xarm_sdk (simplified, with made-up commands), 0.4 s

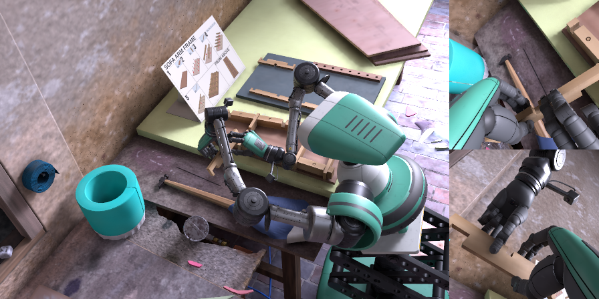R 590 -36 204, 93 -6 -37, 37 -4 93, 31, tips 15 23 124, 23 69 126, 6 69 125, -10 43 56, -22 42 50. L 607 18 205, -37 3 -93, -92 10 37, 7, tips 15 -35 124, 23 -57 126, 6 -57 125, -9 -40 61, -20 -39 55. Base. Camera 42 1073 1445, 32 -62 -71, -93 -34 -12
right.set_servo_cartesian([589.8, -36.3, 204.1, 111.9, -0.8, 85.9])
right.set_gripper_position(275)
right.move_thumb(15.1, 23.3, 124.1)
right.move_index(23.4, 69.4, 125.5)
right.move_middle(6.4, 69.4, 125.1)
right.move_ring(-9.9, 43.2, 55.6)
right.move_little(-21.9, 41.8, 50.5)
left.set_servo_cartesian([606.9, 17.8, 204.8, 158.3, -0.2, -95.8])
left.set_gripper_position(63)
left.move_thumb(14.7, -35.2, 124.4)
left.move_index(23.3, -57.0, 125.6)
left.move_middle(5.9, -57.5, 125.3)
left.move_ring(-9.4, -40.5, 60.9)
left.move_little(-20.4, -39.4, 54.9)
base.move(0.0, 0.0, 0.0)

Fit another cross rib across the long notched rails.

right.set_servo_cartesian([589.3, -36.6, 204.4, 111.9, -0.8, 86.0])
right.set_gripper_position(279)
right.move_thumb(15.1, 22.1, 124.1)
right.move_index(23.5, 70.5, 125.6)
right.move_middle(6.4, 70.5, 125.1)
right.move_ring(-10.0, 43.4, 55.4)
right.move_little(-21.5, 41.8, 50.5)
left.set_servo_cartesian([607.0, 18.0, 205.0, 158.3, -0.2, -95.8])
left.set_gripper_position(0)
left.move_thumb(16.9, -51.8, 118.7)
left.move_index(21.8, -48.8, 122.7)
left.move_middle(5.5, -50.4, 122.4)
left.move_ring(-10.4, -41.4, 56.7)
left.move_little(-20.9, -40.4, 52.1)
base.move(0.0, 0.1, 0.0)
